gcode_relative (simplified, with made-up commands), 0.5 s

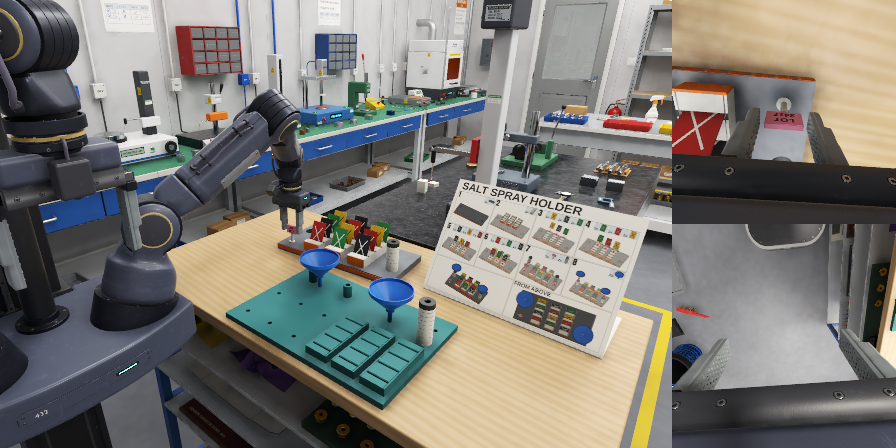R 376 -29 381, 0 0 -100, 0 100 0, 110. L -31 678 70, 0 0 -100, -100 -8 0, 47. Base. Camera 869 -176 601, -60 70 -39, 76 65 0

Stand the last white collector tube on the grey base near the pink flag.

T2 G91 G1 X4.2 Y-1.3 Z27.4 A0.0 B0.0 C0.5 S51.9
